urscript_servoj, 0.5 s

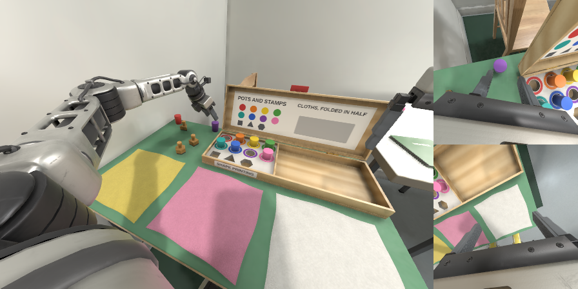R joints 124 27 -102 85 -61 97 -123, 452 -112 249, 0 0 -100, 0 -100 0, 110. L joints 95 59 -95 62 -81 59 -11, 614 449 105, 51 -12 -85, -22 -98 1, 53. Torso joints 231. Base. Head 36 36. Camera 111 52 400, 65 48 -59, 59 -81 0
servoj([2.1585, 0.4708, -1.7758, 1.4819, -1.0605, 1.6907, -2.1537]) # right
rq_move(0) # right
servoj([1.6547, 1.0362, -1.6515, 1.0872, -1.4177, 1.0371, -0.2001]) # left
rq_move(133) # left
set_torso([0.231])
set_base([0.000, 0.000, 0.0000])
set_head([0.6285, 0.6293])

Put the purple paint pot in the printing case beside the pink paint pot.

servoj([1.5259, 0.8611, -1.6092, 0.7716, -1.3405, 0.9693, -0.3804]) # left
set_base([0.000, 0.000, -0.0001])
set_head([0.6269, 0.6309])
